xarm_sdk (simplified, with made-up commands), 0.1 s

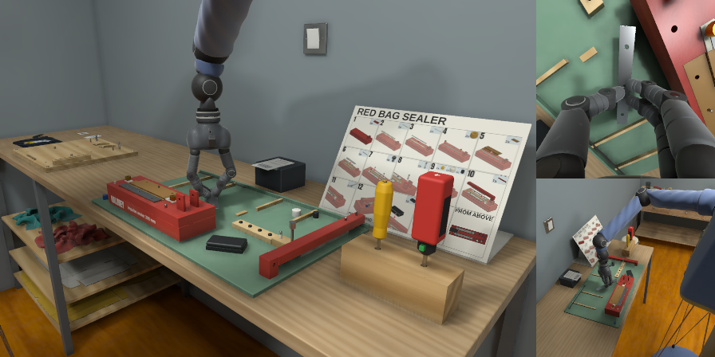R 699 -15 60, -3 -5 -100, -91 41 1, 1, tips 0 -13 175, 15 11 177, -15 11 176. Camera 261 -917 406, 54 79 -30, 82 -57 0
arm.set_servo_cartesian([698.9, -14.8, 60.1, 179.6, -3.4, -114.2])
arm.set_gripper_position(8)
arm.move_thumb(0.0, -12.9, 174.7)
arm.move_index(15.2, 10.9, 177.0)
arm.move_middle(-15.2, 11.0, 176.4)

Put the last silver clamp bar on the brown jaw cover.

arm.set_servo_cartesian([699.3, -12.6, 82.7, 179.5, -3.4, -112.7])
arm.set_gripper_position(1)
arm.move_thumb(0.0, -10.1, 173.6)
arm.move_index(15.2, 8.6, 176.2)
arm.move_middle(-15.2, 9.2, 175.5)
